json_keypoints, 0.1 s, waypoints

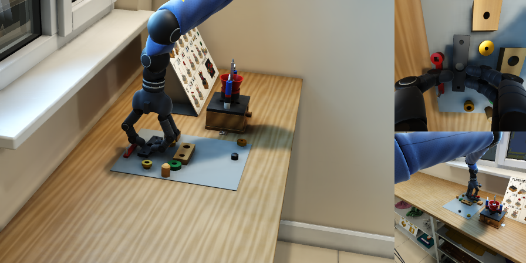R 898 23 17, 4 1 -100, -100 -6 -4, 22, tips 0 -25 159, 15 20 160, -15 20 160. Base. Camera 261 1483 814, 29 -86 -42, -94 -35 6
{"arm": {"points": [894.0, 22.0, 136.7, 919.5, 24.2, 17.6, 877.5, 21.6, 16.0], "thumb": [0.0, -24.7, 158.8], "index": [15.2, 19.9, 160.3], "middle": [-15.2, 19.9, 160.3]}, "base": [0.0, 0.0, 0.000]}

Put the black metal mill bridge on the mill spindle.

{"arm": {"points": [892.7, 21.3, 154.4, 911.4, 23.0, 35.1, 884.4, 21.2, 33.9], "thumb": [0.0, -14.8, 153.5], "index": [15.2, 12.1, 156.7], "middle": [-15.2, 12.0, 156.8]}, "base": [-0.1, -0.5, 0.000]}
